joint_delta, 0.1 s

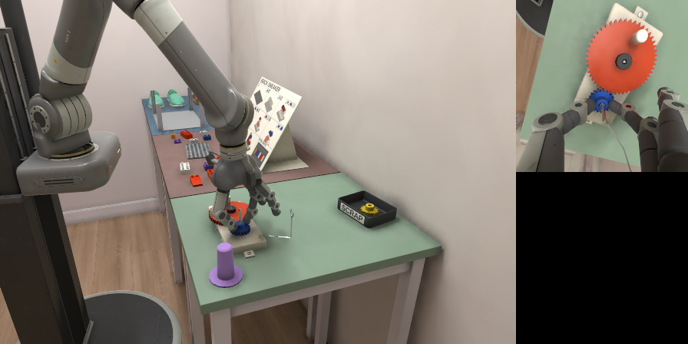R joints 34 26 3 114 -7 44 -78, 499 -239 58, 6 4 -100, 84 53 8, 22, tips 0 -24 175, 30 102 174, 0 22 178, -30 95 177. Torso joints 715. Base. Camera 419 -1021 535, 15 90 -41, 99 -16 0

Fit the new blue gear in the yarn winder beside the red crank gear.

R500491500498497512497518t500487500i500510494m500513500r500513493
